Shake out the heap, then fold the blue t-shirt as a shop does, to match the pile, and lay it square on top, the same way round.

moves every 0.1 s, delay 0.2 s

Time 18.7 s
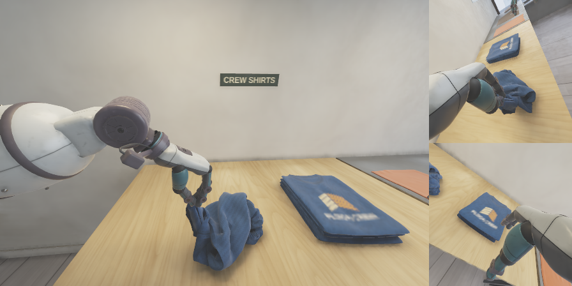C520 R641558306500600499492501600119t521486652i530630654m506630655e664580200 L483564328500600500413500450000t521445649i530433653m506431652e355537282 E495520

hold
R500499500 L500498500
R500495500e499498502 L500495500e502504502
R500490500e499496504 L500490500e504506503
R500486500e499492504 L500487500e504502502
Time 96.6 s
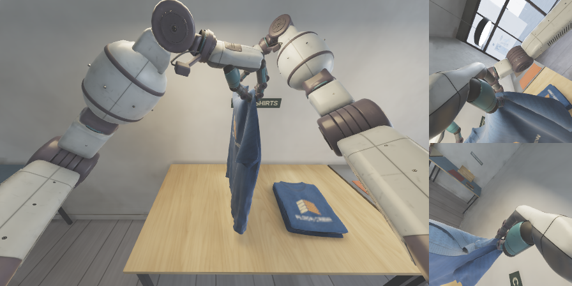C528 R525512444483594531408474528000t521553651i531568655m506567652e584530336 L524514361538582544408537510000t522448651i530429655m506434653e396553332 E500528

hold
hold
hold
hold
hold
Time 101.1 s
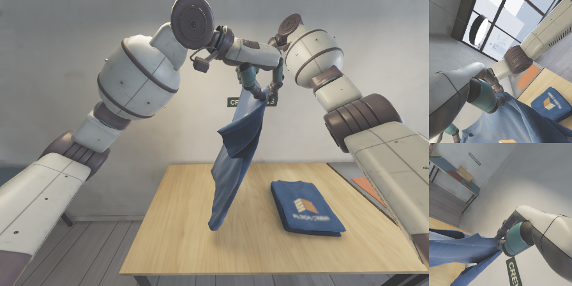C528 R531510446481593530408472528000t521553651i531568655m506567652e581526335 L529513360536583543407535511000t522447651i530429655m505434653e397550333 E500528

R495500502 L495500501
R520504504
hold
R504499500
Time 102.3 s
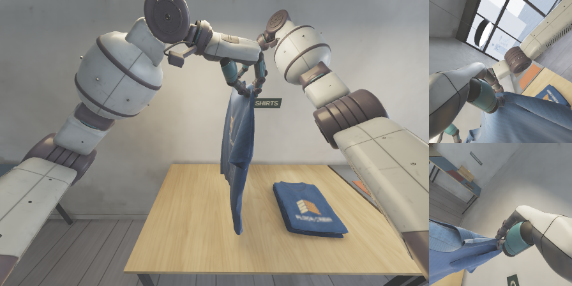C528 R523509446483594530408474528000t521553651i531568655m506567652e579525336 L522511360537582543407536511000t522447651i530429655m505434653e395551331 E500528

R501499496 L501499497 B502505500
R506500497 L505500497 B503507500
R509502498 L508501498 B504508500
R510501497 L511501497 B505509500
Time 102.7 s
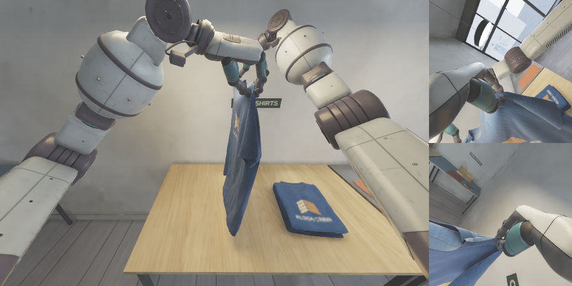C528 R525508445483594531408474528000t521553651i531568655m506567652e582526336 L524511359537582543408537511000t522447651i530429655m505434653e397550333 E500528

R511500496 L512500495 B505511500
R512499494 L511499493 B505512501
R512499492 L511499492 B506513501
R512498492 L513499492e507494503 B507514500
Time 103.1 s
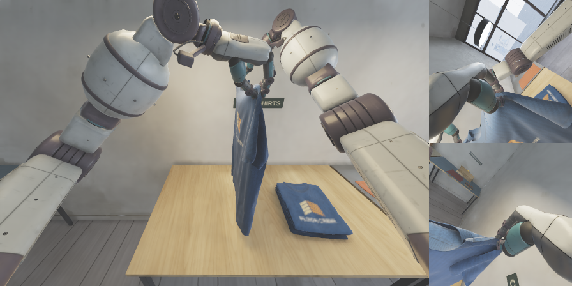C528 R530508443483594530408474528000t521553651i531568655m506567652e586528335 L529511357537582543407536511000t522447651i530429655m505434653e400549333 E500528

R515500494 L514500494 B507514500
R515502495 L514501495 B506514500
R514502495 L514500494 B506514500
R514499493e513501495 L513499493 B506513500
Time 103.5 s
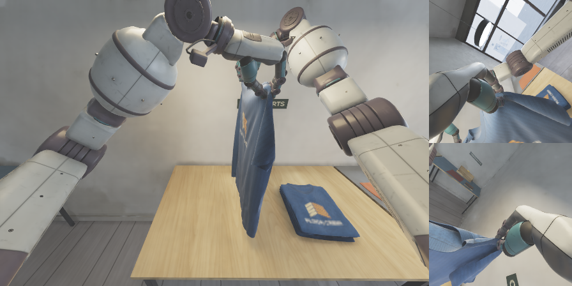C528 R536509440483594530408474528000t521553651i531568655m506567652e591530333 L535511354537582543407536511000t522447651i530429655m505434653e404547335 E500528

R512497492 L512499493 B506512500
R511499494 L512500493 B505511500
R510501496 L510500495 B505510500
R508500497 L508500497 B504508500
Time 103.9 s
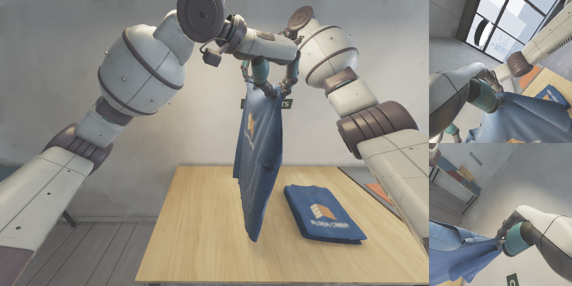C528 R541508438483594530408474528000t521553651i531568655m506567652e596531332 L540511351537582543407536511000t522447651i530429655m505434653e408545337 E500528

R506499497 L506499497 B503506500
R505500497 L505500497 B502504500
hold
hold
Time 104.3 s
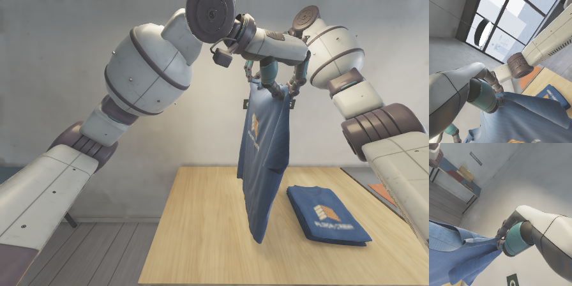C528 R544508436483594530408474528000t521553651i531568655m506567652e598532331 L543511350537582543408537511000t522447651i530429655m505434653e410545337 E500528

hold
R501500500
hold
hold
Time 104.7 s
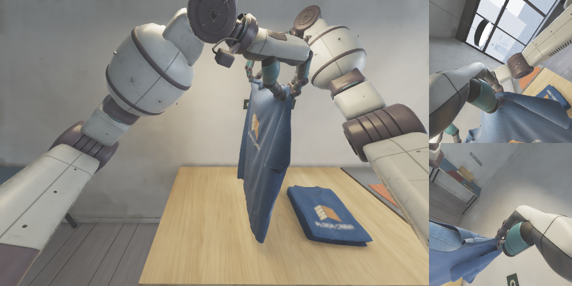C528 R544508436483594530408474528000t521553651i531568655m506567652e598532331 L543511350537582543407536511000t522447651i530429655m505434653e410545337 E500528

hold
hold
hold
hold
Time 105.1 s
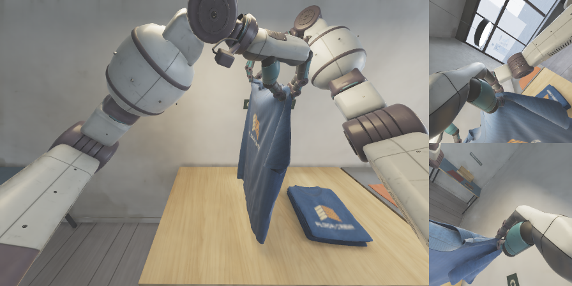C528 R544508436483594530408474528000t521553651i531568655m506567652e598532331 L543511350537582543408537511000t522447651i530429655m505434653e410545337 E500528

hold
hold
hold
hold
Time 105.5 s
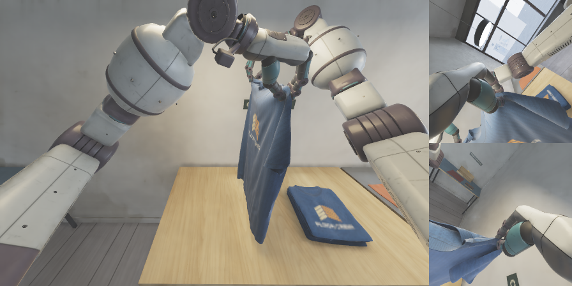C528 R544508436483594530408474528000t521553651i531568655m506567652e598532331 L543511350537582543408537511000t522447651i530429655m505434653e410545337 E500528

hold
hold
hold
hold
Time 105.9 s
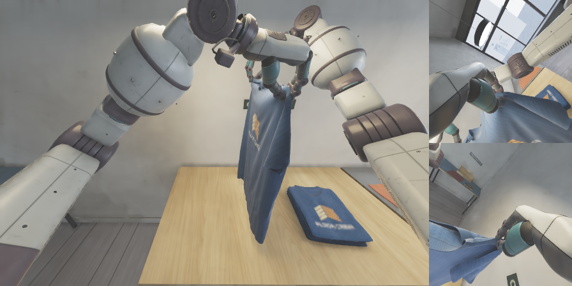C528 R544508436483594530408474528000t521553651i531568655m506567652e598532331 L543511350537582543408537511000t522447651i530429655m505434653e410545337 E500528

hold
hold
hold
hold
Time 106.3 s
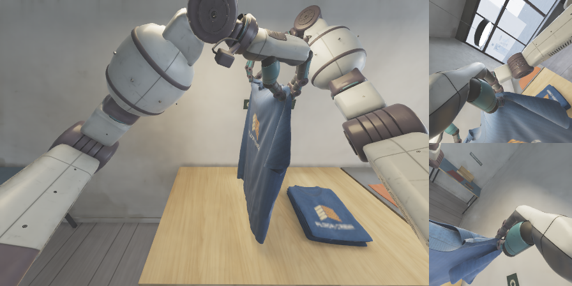C528 R544508436483594530408474528000t521553651i531568655m506567652e598532331 L543511350537582543408537511000t522447651i530429655m505434653e410545337 E500528

hold
hold
hold
hold
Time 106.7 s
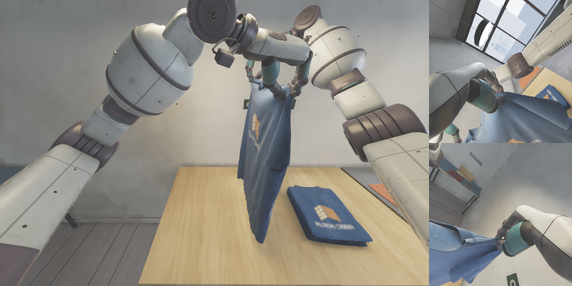C528 R544508436483594530408474528000t521553651i531568655m506567652e598532331 L543511350537582543408537511000t522447651i530429655m505434653e410545337 E500528

hold
hold
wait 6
R506500500 L506500500
R513500500 L513500500500499501500
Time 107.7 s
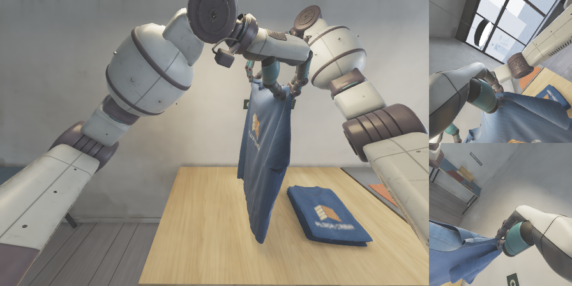C528 R544508436483594530408474528000t521553651i531568655m506567652e598532331 L543511350537582543408537511000t522447651i530429655m505434653e410545337 E500528

R518501500501501500500 L519501500500499502500
R521501499501501499500 L522501499500499502500
R524502499501501499500 L524501499499499502500
R527501500501502499500 L526500499499499502500
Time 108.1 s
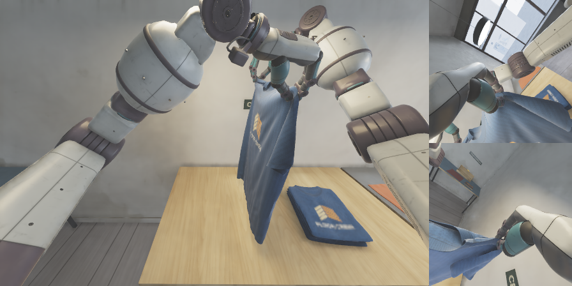C528 R552509436484594531408475529000t521553651i531568655m506567652e601532329 L551512350535583543406534509000t522447651i530429655m505434653e417542339 E500528

R530502500 L531502499500499503500
R533502500501501499500 L535502499500498503500
R538502500501502499500 L539501499499498503500
R541502499501502499500 L541502499499498503500
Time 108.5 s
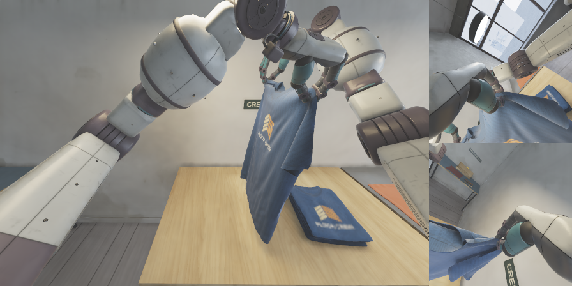C528 R566510436486593533408475530000t521553651i531568655m506567652e606533327 L565512350530586542405530506000t522447651i530429655m505434653e430536341 E500528

R541503499501502498500e516495491 L542502499500498503500
R540502500502502498500e515494491 L541502499500498503500
R537501500502502499500 L539501499500499503500
R534501499501502499500 L536500499500499502500e532484496
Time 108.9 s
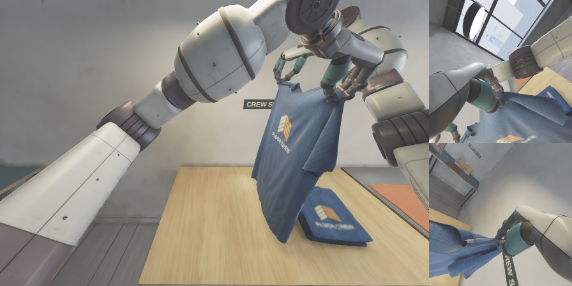C528 R584511436488593535409476532000t521553651i531568655m506567652e612531323 L583513349524588542403525503000t522447651i530429655m505434653e446530341 E500528

R531503500501502498500 L532502499500499502500e524479494
R528502500 L528502500500499502500e517473493
R523500500501501499500 L524500500500499501500e512470492
R519502500 L520501500500499501500e509473493
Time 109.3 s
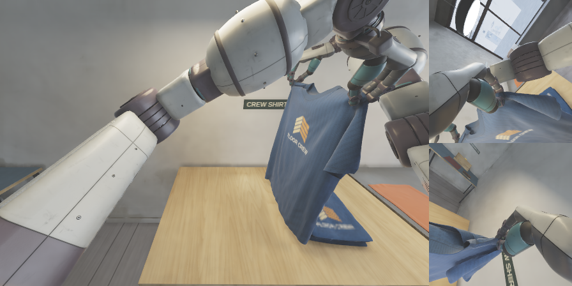C528 R597511436490593537409477534000t521553651i531568655m506567652e616529321 L596514350520589542402521502000t522447651i530429655m505434653e458520339 E500528

R516500500501501499500 L517500500500499501500e507474492
R513500500 L513501500e504475492
R502504500500501499500 L502504500e492479494
R491510500 L490510500e482486498
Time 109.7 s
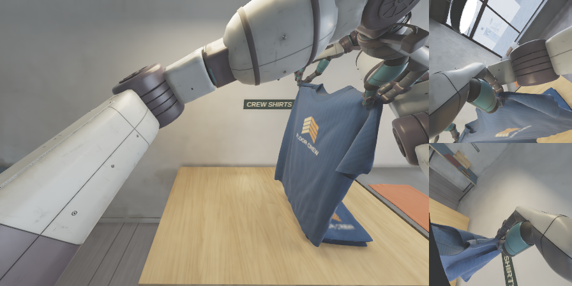C528 R604512436491592538409477535000t521553651i531568655m506567652e617527320 L604515350517589542402519500000t522447651i530429655m505434653e462508335 E500528

R485513500 L483512501e479496502
R483513500 L482513501
R482515501 L482514500
R482516500 L482516500
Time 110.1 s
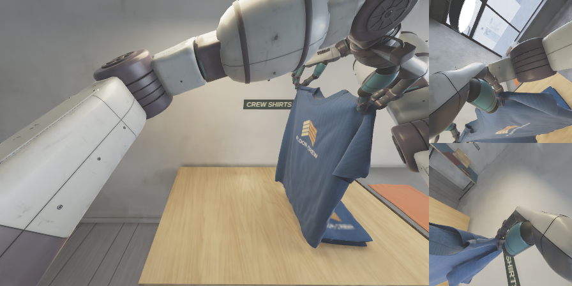C528 R598518435492593537409478535000t521553651i531568655m506567652e619534319 L597521349518589542402520500000t522447651i530429655m505434653e454506335 E500528

R480519499 L479520499499500500500
R476522499 L476523499
R472525500500500500500 L472525500499501499500e469518504
R470528501500500499500 L469527501498501498500e464522504
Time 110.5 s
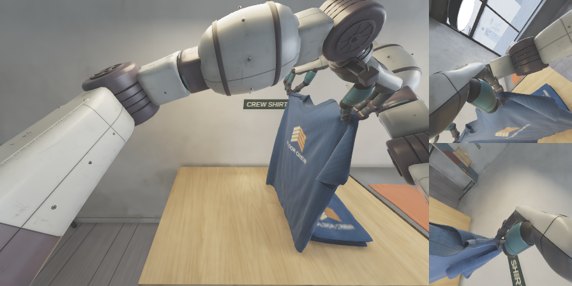C528 R590526436492592537409478535000t521553651i531568655m506567652e620543319 L589528349518589542402520500000t522447651i530429655m505434653e443512338 E500528

R468530501 L467529501497501497500e462526503
R466533500 L466533501497501497500e462538503
R466532500500500499500 L465533501498501497500e462542501
R466534500 L464534500497502497500e460538497
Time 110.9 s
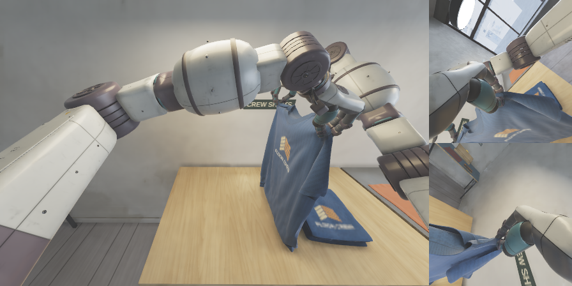C528 R574541436494593537409479536000t521553651i531568655m506567652e620554318 L573543350524589538403525501000t522447651i530429655m505434653e427525339 E500528

R464536500500499499500 L464535500497502497500
R464535499 L464535500497501497500
R465534500500500499500e495519500 L465535500497501497500
R467533500e495516500 L467534501498501498500
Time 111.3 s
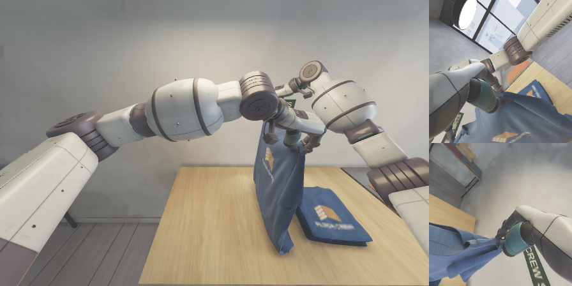C528 R561554436495593537408481535000t521553651i531568655m506567652e618564318 L560557350528589535404530502000t522447651i530429655m505434653e409541337 E500528

R470531500500500499500 L469532501498501498500
R472529500 L472529500498501498500
R474529499 L474528500497501498500
R476526500 L476525501498501498500
